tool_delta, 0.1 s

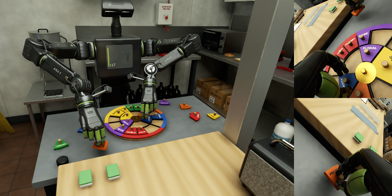R -173 465 577, 3 100 -5, 53 -5 -85, 4, tips 15 36 124, 24 55 126, 6 54 125, -10 42 57, -22 41 52. L 6 476 807, 1 100 -6, 7 6 100, 28, tips 15 -25 124, 24 -67 126, 6 -68 125, -10 -40 59, -22 -40 54. Base. Camera 522, 1 43 90, 100 -3 0

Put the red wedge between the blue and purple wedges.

R543484483501500492496t501507498i499496498m500497499r500500500l500500500 L498500483500500501501t500500500i499499500m500500500r500500504l501502503 B500500500
